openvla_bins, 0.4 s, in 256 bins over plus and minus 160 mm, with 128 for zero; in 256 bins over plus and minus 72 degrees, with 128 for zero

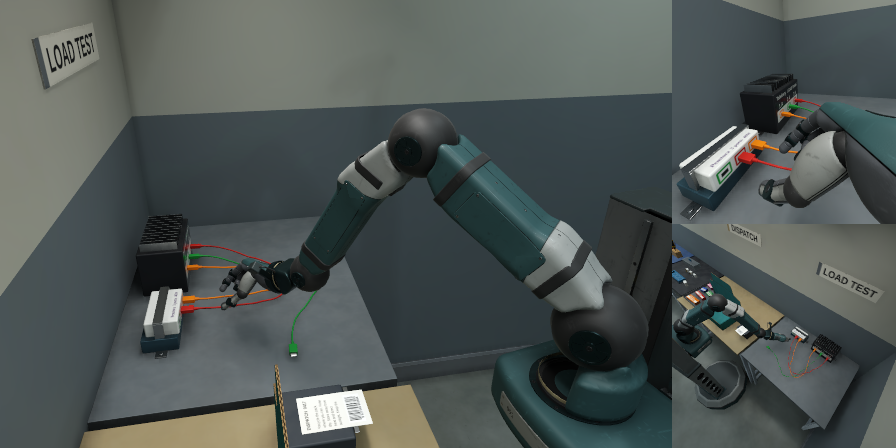R -239 154 1080, -74 64 21, -24 -54 81, 26, tips 15 19 124, 15 75 125, 6 44 74. Base. Camera 705, 0 -90 -43

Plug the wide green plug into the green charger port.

171 142 104 168 114 78 67 128 128 128 128 128 128 128 128 128 128 128 128
